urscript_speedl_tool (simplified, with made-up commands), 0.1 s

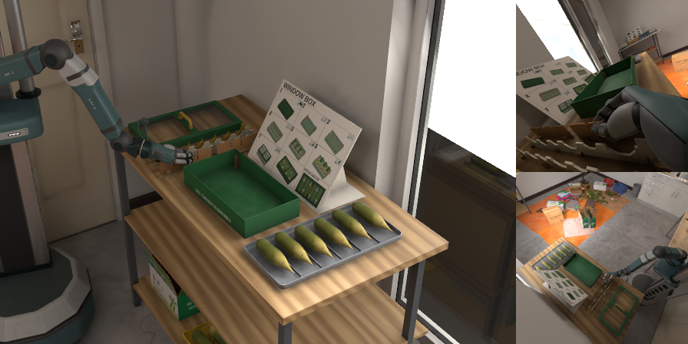R -236 1289 2142, 80 34 49, 52 0 -85, 0, tips 16 40 124, 21 54 124, 5 54 124. Base. Camera 2199, 0 54 84, 100 0 0

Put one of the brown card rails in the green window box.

speedl(in_tool([0.008, 0.002, 0.001, 0.00, 0.00, 0.00]), a=5)
rq_move(255)
set_thumb([0.000, 0.000, 0.000])
set_index([0.000, 0.000, 0.000])
set_middle([0.000, 0.000, 0.000])
set_base([0.000, 0.000, 0.00])
